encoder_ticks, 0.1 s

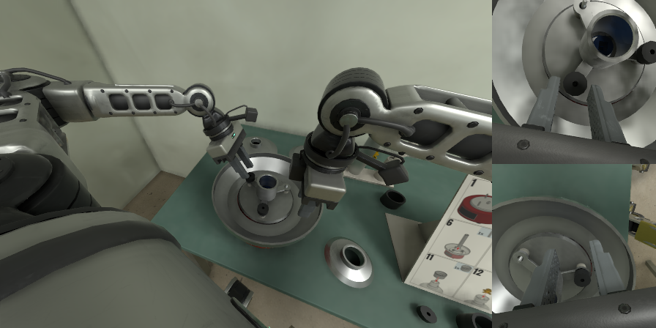R joints 92 6 -84 105 -87 95 167, 323 54 198, 0 0 -100, -93 -37 0, 34. L joints 84 81 -90 126 -78 60 -32, 361 224 159, 14 -48 -87, -95 -30 0, 31. Torso joints 334. Base. Head 35 45. Camera 106 47 490, 58 41 -71, 57 -82 0
3094,2115,1088,3238,1062,3130,3953,34,3004,2972,1028,3485,1155,2732,1683,31,334,0,0,2048,2447,2560

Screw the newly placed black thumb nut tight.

3094,2115,1088,3238,1062,3130,3953,34,3021,2986,1043,3525,1097,2748,1837,31,334,0,0,2048,2447,2560
